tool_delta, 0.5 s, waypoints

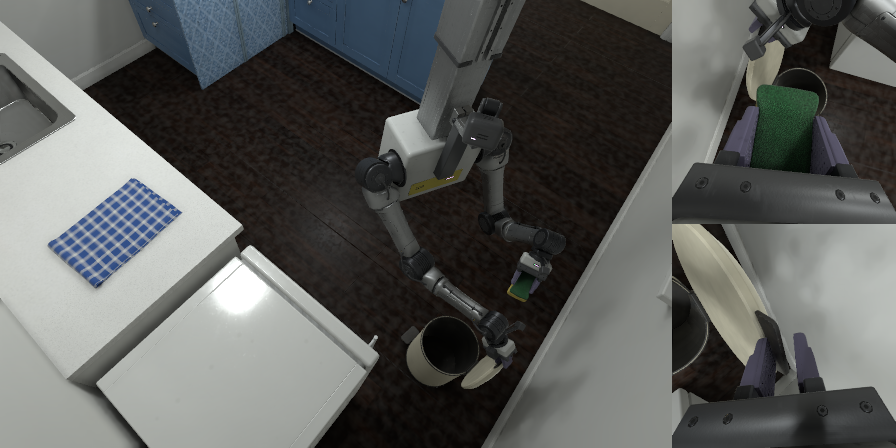R 638 1431 278, 41 77 -48, 50 -63 -59, 23. L 700 1295 505, -34 70 -62, -84 7 54, 52. Base. Camera 2051, 3 87 49, 100 -4 0

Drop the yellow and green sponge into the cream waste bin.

R500499489500500500521 L488514524501499498498 B500500500
